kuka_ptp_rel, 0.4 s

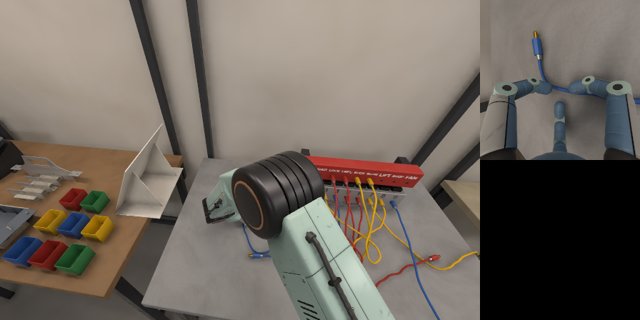R joints -40 49 97 -80 37 -50, 533 289 869, 58 -22 -78, -73 29 -62, 30, tips 0 -22 133, 21 11 131, -21 11 132. Torso joints 305. Base. Camera 53 222 1565, 75 11 -66, 14 -99 0

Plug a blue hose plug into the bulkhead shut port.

PTP_REL {A1 -0.14, A2 -2.64, A3 0.56, A4 3.05, A5 0.76, A6 -3.51}
GRIP(32.3)
SET_index({index_x -3.3, index_y 0.4, index_z 1.4})
SET_middle({middle_x 2.3, middle_y -1.5, middle_z 0.1})
